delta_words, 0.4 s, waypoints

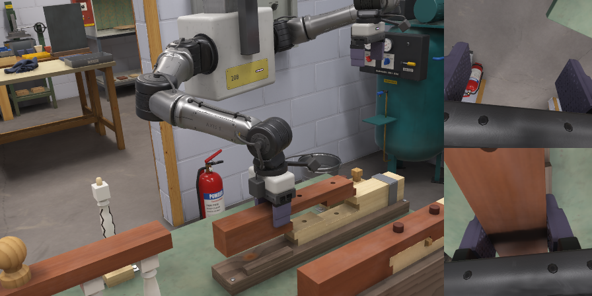R 69 492 878, 0 100 0, 52 0 -85, 50. L 402 269 1351, 0 100 0, -73 0 -69, 94. Base. Camera 609, -3 35 94, 100 8 0

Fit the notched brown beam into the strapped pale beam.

R down 2 near 1 tipaway 0 close 10 L right 0 B500500500
